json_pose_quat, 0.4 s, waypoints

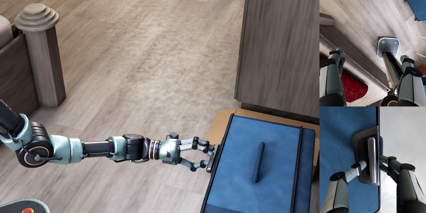R 679 -338 738, 82 -58 0, 0 0 100, 29, tips 0 -23 145, 12 23 146, -12 23 146. L 314 327 1155, 0 0 -100, 0 -100 0, 126, tips 0 75 145, 12 -74 147, -12 -74 147. Camera 128 -1213 1706, 33 73 -60, 91 -41 0
{"right": {"position": [0.679, -0.338, 0.738], "rotation": [0.626, 0.629, 0.324, 0.326], "gripper": 0.029, "thumb": [0.000, -0.023, 0.145], "index": [0.012, 0.023, 0.146], "middle": [-0.012, 0.023, 0.146]}, "left": {"position": [0.314, 0.327, 1.155], "rotation": [0.000, 1.000, 0.000, -0.001], "gripper": 0.126, "thumb": [0.000, 0.075, 0.145], "index": [0.012, -0.074, 0.147], "middle": [-0.012, -0.074, 0.147]}}

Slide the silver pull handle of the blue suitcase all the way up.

{"right": {"position": [0.682, -0.339, 0.738], "rotation": [0.630, 0.629, 0.323, 0.321], "gripper": 0.032, "thumb": [0.000, -0.025, 0.145], "index": [0.012, 0.024, 0.147], "middle": [-0.012, 0.024, 0.147]}}
